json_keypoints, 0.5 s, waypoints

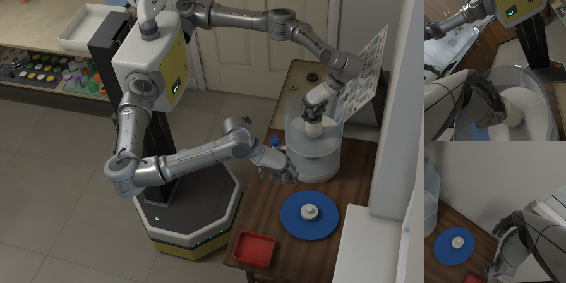R 607 -379 1100, 0 0 -100, 100 1 0, 67, tips 12 9 134, 26 92 136, 7 93 136, -11 43 71. L 656 -42 1034, 0 0 -100, 80 59 0, 28, tips 15 -28 134, 25 -71 136, 7 -74 136, -11 -44 71. Base. Camera 866 -1249 2382, -30 57 -76, 94 32 -13
{"right": {"points": [606.9, -379.3, 1219.6, 563.4, -379.8, 1099.5, 650.9, -379.2, 1099.7], "thumb": [11.8, 9.1, 134.0], "index": [25.8, 92.3, 135.6], "middle": [7.3, 93.2, 135.6], "ring": [-10.9, 43.5, 70.9]}, "left": {"points": [656.5, -41.1, 1154.0, 675.8, -27.3, 1033.9, 637.1, -55.8, 1034.1], "thumb": [14.9, -28.1, 134.0], "index": [25.4, -71.1, 135.7], "middle": [6.9, -73.6, 135.8], "ring": [-11.1, -43.8, 71.2]}, "base": [0.0, 0.0, 0.000]}

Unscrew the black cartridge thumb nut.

{"right": {"points": [607.3, -379.0, 1219.4, 563.8, -379.5, 1099.3, 651.3, -378.9, 1099.5], "thumb": [11.6, 9.2, 134.0], "index": [25.8, 92.5, 135.6], "middle": [7.2, 93.3, 135.6], "ring": [-11.0, 43.6, 70.7]}, "left": {"points": [657.0, -40.9, 1153.7, 668.9, -32.6, 1033.7, 645.1, -50.1, 1033.8], "thumb": [16.0, -42.7, 130.1], "index": [24.7, -62.8, 133.4], "middle": [6.0, -64.8, 132.5], "ring": [-11.1, -43.9, 67.1]}, "base": [0.0, 0.0, 0.001]}
